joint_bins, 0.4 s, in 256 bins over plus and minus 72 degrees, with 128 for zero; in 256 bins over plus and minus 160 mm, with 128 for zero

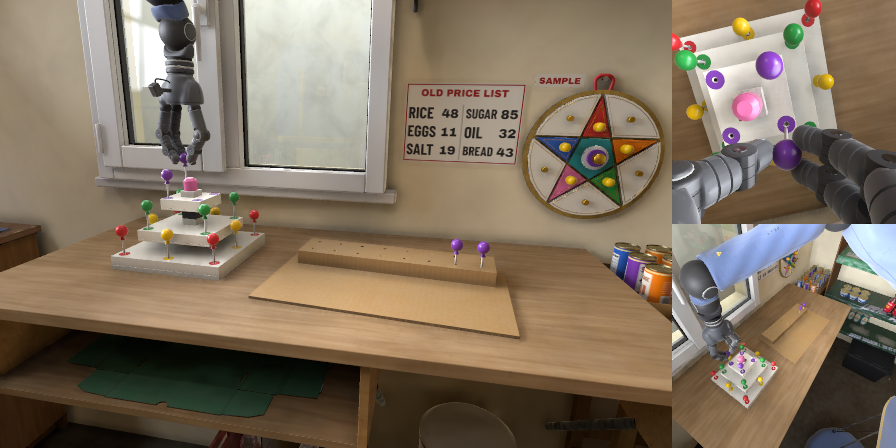R joints 114 12 -117 90 -69 25 94, 813 31 1082, -1 1 -100, 30 95 0, 13, tips 0 -19 176, 15 16 178, -15 17 178. Torso joints 740. Base. Camera -104 -498 1196, 95 17 -26, 19 -98 2

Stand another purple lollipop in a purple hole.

127 128 128 128 128 127 129 0 128 128 128 128 128 128 128 128 128 128 128 128 128
